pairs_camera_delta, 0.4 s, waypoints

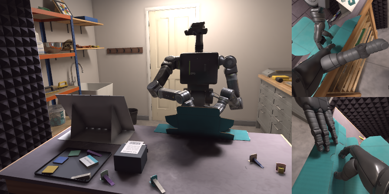R 315 200 1193, -1 99 12, 84 8 -53, 56, tips 13 12 124, 24 83 125, 6 83 125, -10 40 66, -21 39 59. L 432 171 1319, -6 98 17, 80 -5 60, 96, tips 122 -2 32, 27 -143 97, 8 -153 102, -24 -152 87, -39 -123 85. Base. Camera 1414, -4 -97 -24

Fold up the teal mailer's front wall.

R: position x=-1 y=+13 z=+6 rotation rx=+0.1 ry=+0.3 rz=-1.0 grip=-1 thumb thumb_x=+10 thumb_y=+0 thumb_z=+1 index index_x=+0 index_y=+0 index_z=+0 middle middle_x=+0 middle_y=+0 middle_z=+0 little little_x=+0 little_y=+0 little_z=-1 | L: position x=+13 y=-17 z=+42 rotation rx=-0.5 ry=+0.8 rz=+0.5 thumb thumb_x=+0 thumb_y=+1 thumb_z=-1 index index_x=+0 index_y=+0 index_z=+0 middle middle_x=-13 middle_y=+1 middle_z=+1 ring ring_x=+16 ring_y=+12 ring_z=+14 little little_x=+0 little_y=+0 little_z=-1 | base forward=+0 left=+0 turn_left=+0.0
